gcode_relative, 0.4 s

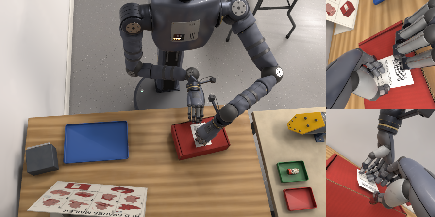R 438 40 111, 71 -5 -70, 70 -3 71, 17, tips 13 30 124, 21 62 125, 4 62 125, -13 63 122, -28 66 109. L 512 58 101, -7 18 -98, -34 92 19, 26, tips 15 -27 125, 21 -67 126, 4 -68 125, -12 -68 122, -27 -70 109. Base. Camera 924 -246 1383, -40 9 -91, 14 99 4

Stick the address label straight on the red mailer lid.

T1 G91 G1 X-15.7 Y-2.0 Z4.9 A0.1 B-1.2 C0.1 S16.7
T2 G91 G1 X0.0 Y0.0 Z0.0 A0.0 B0.0 C0.0 S34.1
T2 M100 (index) -0.4 -0.9 -0.1
